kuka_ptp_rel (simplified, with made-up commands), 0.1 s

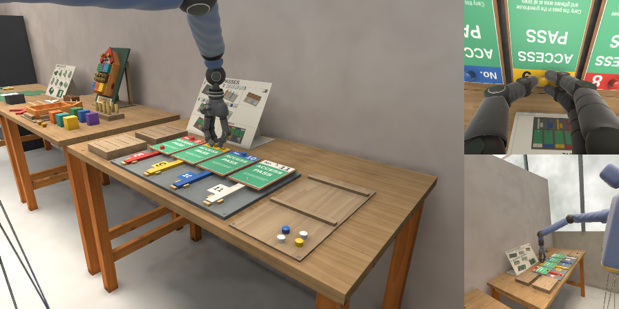R joints 91 21 -113 74 -68 7 49, 897 -131 41, 0 0 -100, -8 100 0, 10, tips 0 -17 177, 15 15 178, -15 15 178. Torso joints 789. Base. Camera 112 -1090 444, 63 70 -35, 74 -67 -1

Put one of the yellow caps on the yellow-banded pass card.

PTP_REL {A1 0.32, A2 0.04, A3 0.20, A4 0.26, A5 -0.36, A6 0.11, A7 0.16}
GRIP(13.4)
